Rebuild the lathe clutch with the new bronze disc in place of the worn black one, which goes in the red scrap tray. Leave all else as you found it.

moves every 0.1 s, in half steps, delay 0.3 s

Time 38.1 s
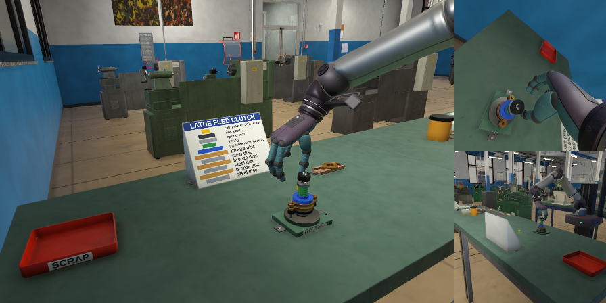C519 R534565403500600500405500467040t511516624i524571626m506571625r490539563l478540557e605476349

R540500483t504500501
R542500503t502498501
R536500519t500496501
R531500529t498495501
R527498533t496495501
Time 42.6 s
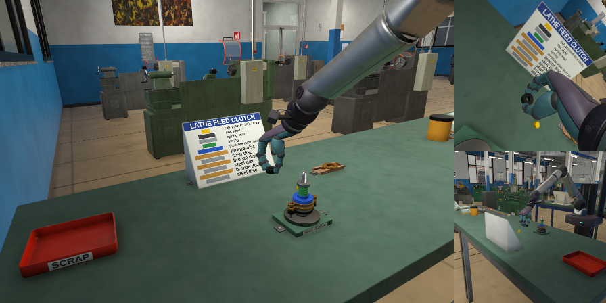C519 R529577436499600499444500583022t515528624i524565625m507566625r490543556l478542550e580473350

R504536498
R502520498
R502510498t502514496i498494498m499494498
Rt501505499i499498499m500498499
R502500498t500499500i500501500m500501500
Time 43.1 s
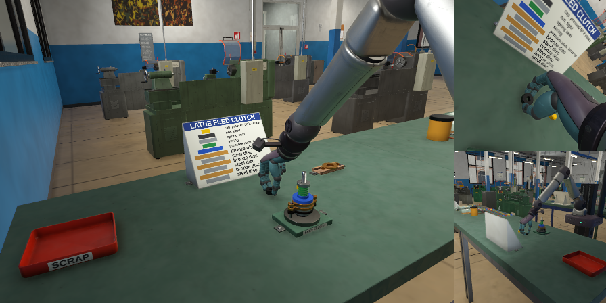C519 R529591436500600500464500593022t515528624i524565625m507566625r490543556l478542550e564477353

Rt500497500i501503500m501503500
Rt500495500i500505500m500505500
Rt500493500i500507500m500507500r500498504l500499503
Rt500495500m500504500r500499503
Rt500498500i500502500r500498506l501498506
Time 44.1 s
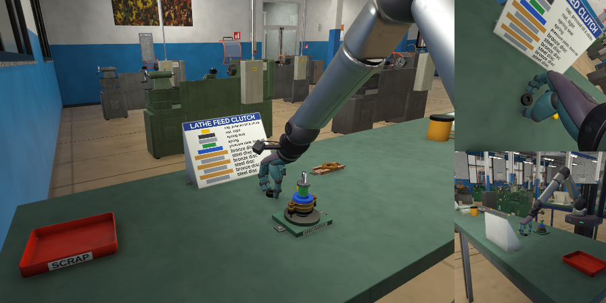C519 R530592436500600500464500593038t515520624i524573625m507574625r490541562l479539556e564478353

Rr500500502l500500502
Rr500499501
Rr500499501
hold
R502500498l501500500
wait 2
R502480498t500499500i500501500m500501500
R502460498
R502424498
R502396498
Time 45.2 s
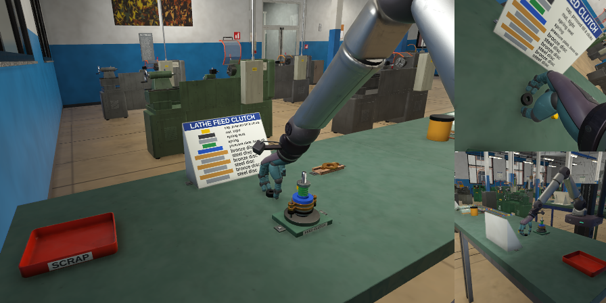C519 R530592436500600500464500593038t515520624i524573625m507574625r490540566l479539559e564478353

R502374496
R504366490
R513372472
R521384450
R530412421
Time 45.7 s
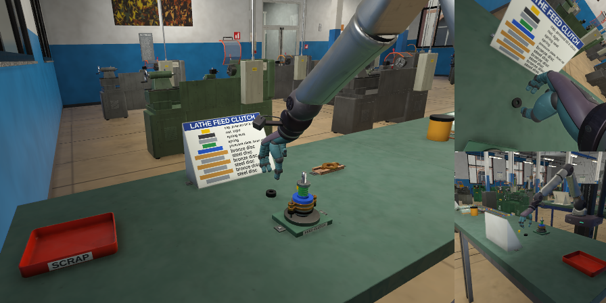C519 R530575436500600500464500593040t515519624i524574625m507575625r490540566l479539559e565471345

R540438397
R547466379
R549484375
R543502385
R536514405
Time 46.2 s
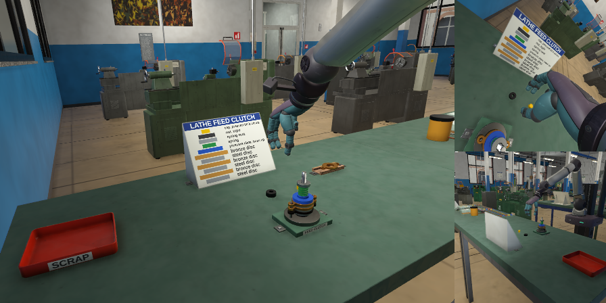C519 R535555422500600501464499593040t515519624i524574625m507575625r490540566l479539559e571461327

R525540435
R517560460
R508566480
R504560492
R502546496
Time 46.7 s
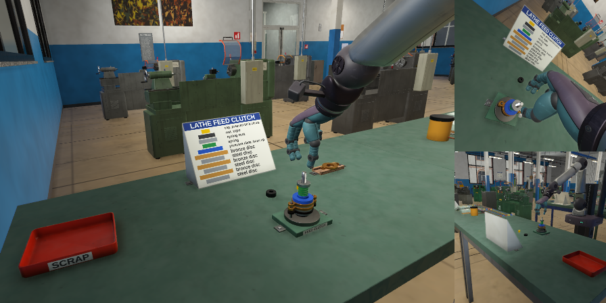C519 R543557402500600501464500593040t515519624i524574625m507575625r490540566l479539559e578456308

R502532498
R502520498
R502510500
hold
hold
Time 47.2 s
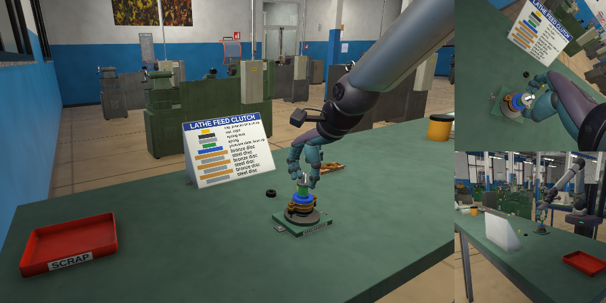C519 R543568401500600500464500593040t515519624i524574625m507575625r490540566l479539559e577457314

hold
Rt500506500i500495500m499495500
hold
Rt500505500i499495500m500495500
Rt500504500i499495500m500496500
Rt500504500i500495500m500496500
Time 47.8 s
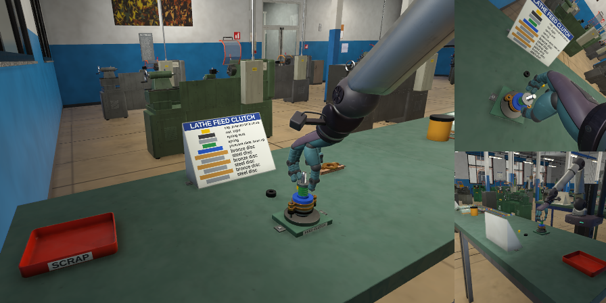C519 R543569401500600500464500593037t515521624i524573625m507573625r490540566l479539559e577457315

Rt500499500i501500500m500495500
R502500498t501506498i500498499m500498499r500500499
Rt501513496i499495498m500496498r500500497l500500498
Rt501513497
Ri499495499m500495498r500500497l501500497
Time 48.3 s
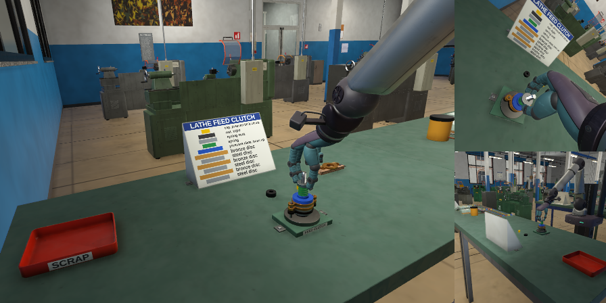C519 R543569401500600500464500593027t515525625i524567626m506567626r490540566l479539559e577457315

Rt501510498i499494499r500500497
Rr500500497l501500498
Rr500500497l500500498
hold
Rr500500497l500500498
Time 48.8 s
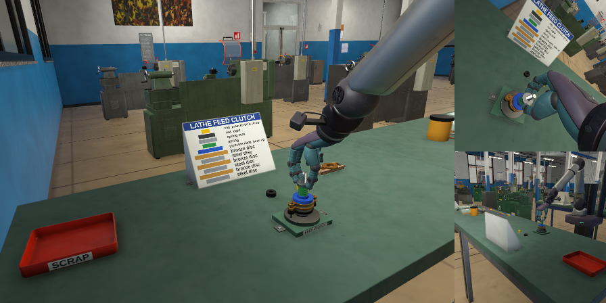C519 R543569401500600500464500593025t515527624i524567625m506567625r490540562l479539556e577457315

hold
Ri499495499r500501498l500501498
hold
R502496498
R502482498r499501499l500501499
R502464498
R502442500
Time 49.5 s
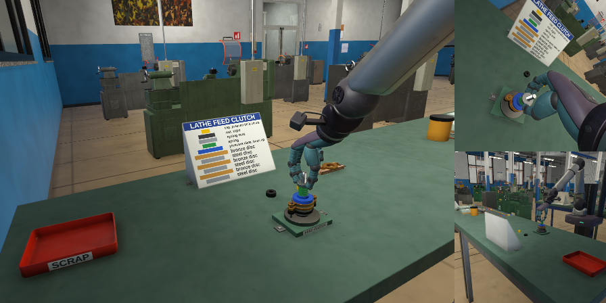C519 R543569401500600500464500593025t515527624i524567625m506567625r491540557l479540552e577457315

R502428500r500502499
R500426506
R496432518
R487452546
R478474574
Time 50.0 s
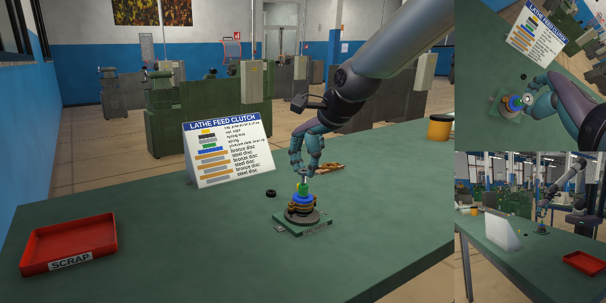C519 R543560401500600500464500593025t515527624i524567625m506567625r490542556l478541551e578456310

R470500599
R465520613
R468546605
R472570589t500511497i499494498
R483590562t500513497i499493498m500494498
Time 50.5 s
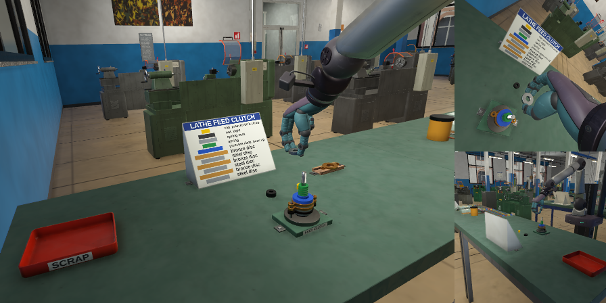C519 R539553414500600500464500593025t515527624i524567625m506567625r490543556l478541551e576457314

R489602538t501515496m500493498
R496598516t502516496i499493498
R498586506
R502558500t502515496
R502532498
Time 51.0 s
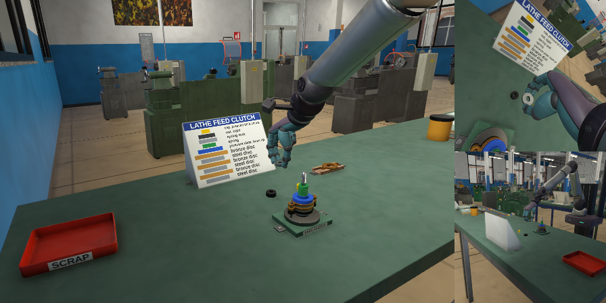C519 R534569429500600500464501593024t514528624i524566625m506567625r490543556l478541551e569465335

hold
R502504498
hold
hold
hold
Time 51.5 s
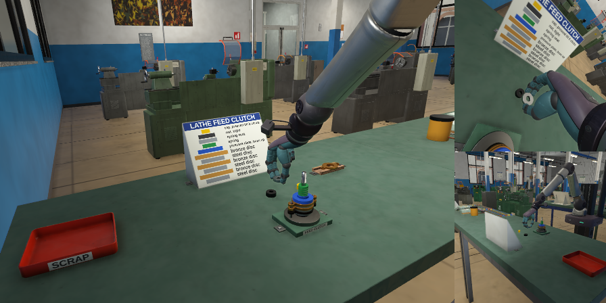C519 R534579430500600500464500593024t514528624i524566625m506567625r490543556l478541551e568469342

R494506510
R485516524
R479530532
R479542532
R483544524t503515496i499492498m499492497
R492540514
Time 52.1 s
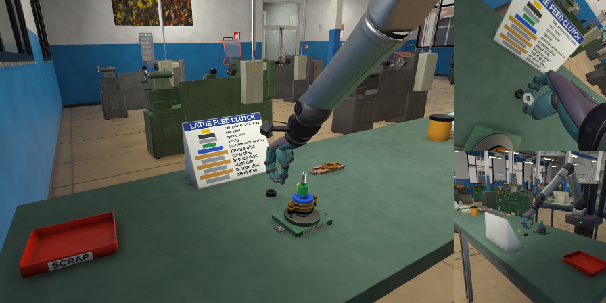C519 R533580431500600500464500593024t514528624i524566625m506567625r490543556l478541551e567470344

R498530504
R500520500
R502510498
R502506498t501511497i499494498m500495498
Rt500504499i500498499m500498499
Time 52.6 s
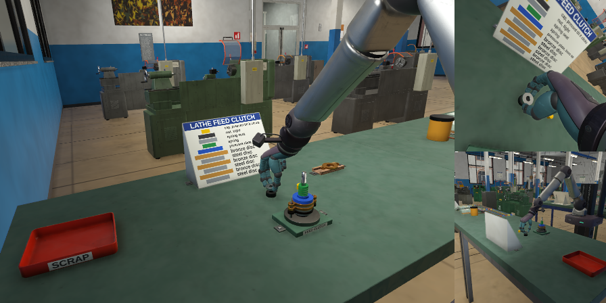C519 R530588436500600500464500593024t515528624i524566625m505567625r490543556l478541551e564476351

Rt500499500i500501500m500501500
Rt500497500i500503500m500503500
Rt500495500i500505500m500505500
Rt500493500i500506500m500507500r500498504l500500503
Rt500495500i499504500m501504500r500499504l500499503
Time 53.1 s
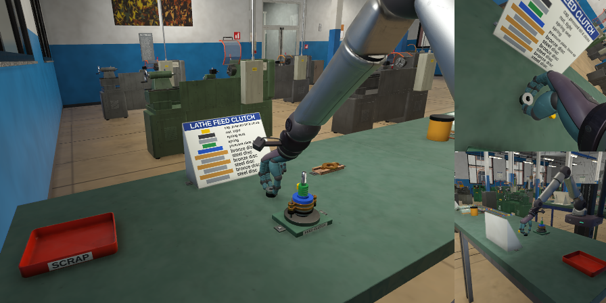C519 R530590436500600500464500593026t515526624i525567625m505567625r490543556l478541551e564476352

Rr500498507l501498506
hold
Rr500500503l500500503
Rr500500502l500500502
Rr500500502
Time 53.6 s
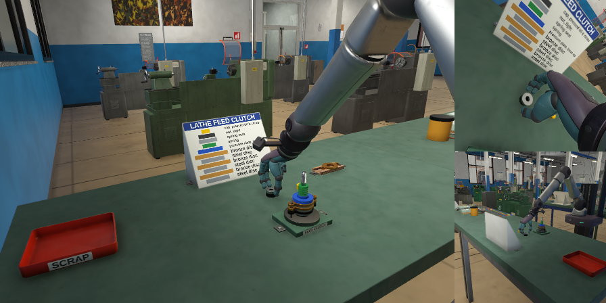C519 R530590436500600500464500593039t515519624i524574625m506574625r490541561l478540555e564476352

hold
Rr500500501l500500501
hold
R500490498
R500472498
R500442498
R502408498
R504380496
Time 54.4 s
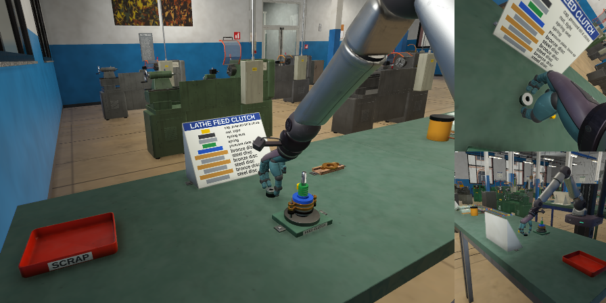C519 R530590436500600500464500593040t515519624i524574625m506574625r490540566l478539560e564476352

R506366490
R513368472t500502500
R519384448t501507499i500498500m500498500r500500499l501500499
R532410421t500502500i500500501m500500501r500500501l501500500
R540440395t500507499i500497500m500497500r500500499l500500499
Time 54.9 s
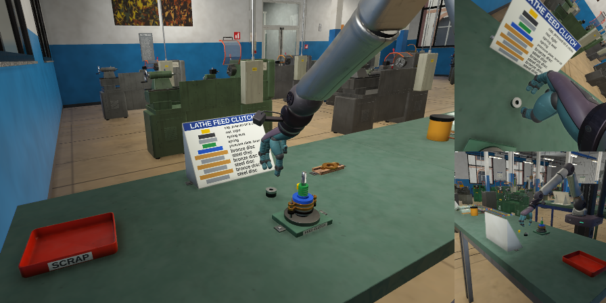C519 R530572435500600500464500593040t515519624i524574625m506574625r490540566l478539560e565469342

R547466379t499500500i500499500m500499500r500500501l500500501
R549486371t500506499i500496499m500496499r500500499l500500499
R545502383t500500501i500499500m500499500r500500501l501500500
R536520407t501506499i500496499m500496499r500500498l500500498
R525544437t500496501i500501501m500500501r500500501l500500501
